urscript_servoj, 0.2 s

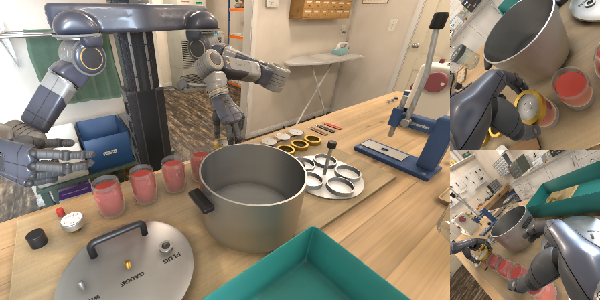R joints 70 51 -45 76 112 -95 10, 455 -297 205, -25 91 -34, 96 27 0, 79, tips 15 0 124, 23 94 125, 6 94 125, -10 40 66, -21 39 60. L joints 33 72 -84 120 40 -97 76, 435 75 105, 0 0 -100, -100 1 0, 66, tips 15 -6 125, 24 -87 126, 7 -87 125, -10 -40 64, -22 -39 58. Torso joints 588. Base. Camera 966 -279 450, -72 48 -50, 55 83 0
servoj([1.2278, 0.8959, -0.7790, 1.3296, 1.9544, -1.6639, 0.1771]) # right
rq_move(44) # right
set_thumb([0.015, 0.000, 0.124]) # right
set_index([0.023, 0.094, 0.125]) # right
set_middle([0.006, 0.094, 0.125]) # right
set_ring([-0.010, 0.040, 0.066]) # right
set_little([-0.021, 0.039, 0.060]) # right
servoj([0.5789, 1.2623, -1.4577, 2.0863, 0.7051, -1.6943, 1.3312]) # left
rq_move(79) # left
set_thumb([0.015, -0.006, 0.125]) # left
set_index([0.024, -0.087, 0.126]) # left
set_middle([0.007, -0.087, 0.125]) # left
set_ring([-0.010, -0.040, 0.064]) # left
set_little([-0.022, -0.039, 0.058]) # left
set_torso([0.588])
set_base([0.000, 0.000, 0.0000])

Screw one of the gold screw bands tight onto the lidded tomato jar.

servoj([1.2293, 0.8940, -0.7795, 1.3328, 1.9539, -1.6637, 0.1780]) # right
set_thumb([0.015, -0.001, 0.124]) # right
set_ring([-0.010, 0.040, 0.067]) # right
servoj([0.4263, 1.2528, -1.4329, 2.0249, 0.6583, -1.9382, 1.6261]) # left
rq_move(136) # left
set_thumb([0.015, -0.012, 0.125]) # left
set_index([0.024, -0.082, 0.125]) # left
set_middle([0.006, -0.082, 0.125]) # left
set_ring([-0.010, -0.040, 0.066]) # left
set_little([-0.022, -0.039, 0.060]) # left
set_base([0.000, 0.000, -0.0001])
